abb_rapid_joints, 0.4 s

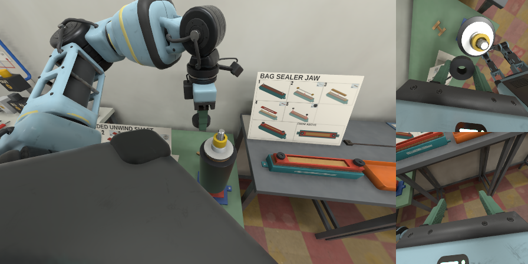R joints 71 102 -78 116 -29 15 -77, 431 -447 240, 69 44 -57, 55 -83 2, 78. L joints 143 62 -99 126 -67 97 26, 365 269 413, 1 1 -100, -63 -78 -1, 51. Torso joints 446. Base. Head 46 45. Camera 147 59 662, 49 51 -71, 72 -69 0
T_ROB_R: MoveAbsJ [70.7,102.1,-78.5,115.6,-29.5,15.1,-76.6], vmax, fine, tool0;
T_ROB_R: g_MoveTo 77.9;
T_ROB_L: MoveAbsJ [143.5,61.7,-98.6,126.4,-67.2,96.9,25.8], vmax, fine, tool0;
T_ROB_L: g_MoveTo 51.2;
Set_torso [445.7];
Set_base [0.0,0.0,0.0];
Set_head [46.0,44.9];

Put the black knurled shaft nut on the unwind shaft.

T_ROB_L: MoveAbsJ [145.7,57.3,-96.4,125.7,-62.5,97.4,35.1], vmax, fine, tool0;
T_ROB_L: g_MoveTo 38.8;
Set_base [0.1,-0.2,0.0];
